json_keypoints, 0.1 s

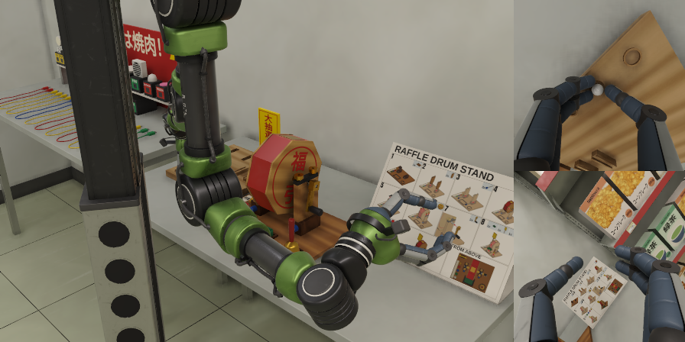R 433 -421 421, 97 25 -4, 15 -69 -71, 42, tips 0 -30 145, 12 29 147, -12 29 147. L 41 683 41, 0 0 -100, 25 97 0, 13, tips 0 16 145, 12 -14 146, -12 -15 146. Base. Camera 43 -1184 905, 12 90 -43, 99 -15 -3
{"right": {"points": [316.7, -450.5, 426.1, 428.3, -399.2, 442.9, 437.3, -442.0, 398.8], "thumb": [0.0, -30.5, 145.0], "index": [11.5, 28.6, 146.6], "middle": [-11.5, 29.0, 146.9]}, "left": {"points": [40.9, 682.9, 160.5, 45.1, 699.2, 40.5, 36.7, 667.0, 40.5], "thumb": [0.0, 15.8, 145.0], "index": [11.5, -14.1, 146.3], "middle": [-11.5, -15.2, 146.4]}, "base": [0.0, 0.0, 0.000]}

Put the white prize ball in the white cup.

{"right": {"points": [316.7, -450.4, 426.2, 428.3, -399.2, 443.0, 437.3, -441.9, 398.9], "thumb": [0.0, -30.4, 145.1], "index": [11.5, 28.6, 146.5], "middle": [-11.5, 29.5, 147.0]}, "left": {"points": [41.0, 683.0, 159.3, 44.4, 696.4, 39.3, 37.5, 669.6, 39.3], "thumb": [0.0, 12.6, 145.0], "index": [11.5, -10.1, 146.3], "middle": [-11.5, -16.2, 146.4]}, "base": [0.0, 0.1, 0.000]}
